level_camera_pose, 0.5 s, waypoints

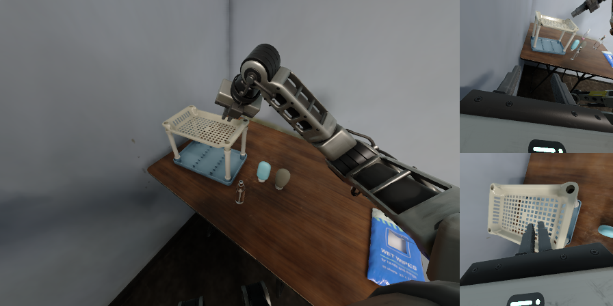R -8 250 433, -32 80 51, 92 39 -4, 8. L -492 244 112, 56 38 74, 80 0 -60, 60. Base. Head -11 43. Camera 505, 0 69 73, 100 0 0
R498563358468580551592539496008 L377561278556538574580500440060 B500500500 E500500

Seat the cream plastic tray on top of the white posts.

R486564366475584549596515524000 L377561278555538574580501440059 E501500
